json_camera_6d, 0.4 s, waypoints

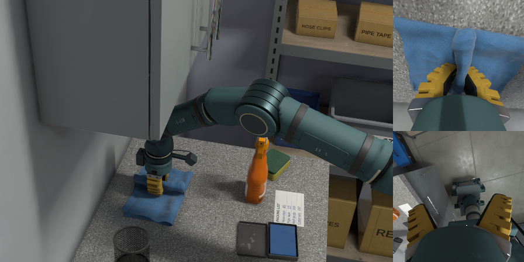R 674 -23 1468, -5 81 59, 95 22 -22, 87. L -101 146 1566, -5 81 59, -26 56 -79, 3. Camera 1058, 5 -81 -59
{"right": {"position": [0.674, -0.023, 1.468], "rotation": [0.308, -0.547, 0.779, 0.950, 0.218, -0.222], "gripper": 0.087}, "left": {"position": [-0.101, 0.146, 1.566], "rotation": [0.964, 0.190, -0.184, -0.260, 0.557, -0.789], "gripper": 0.003}}

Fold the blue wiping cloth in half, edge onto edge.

{"right": {"position": [0.674, -0.023, 1.468], "rotation": [0.308, -0.547, 0.779, 0.950, 0.218, -0.222], "gripper": 0.087}, "left": {"position": [-0.101, 0.137, 1.560], "rotation": [0.964, 0.190, -0.184, -0.260, 0.557, -0.789], "gripper": 0.004}}
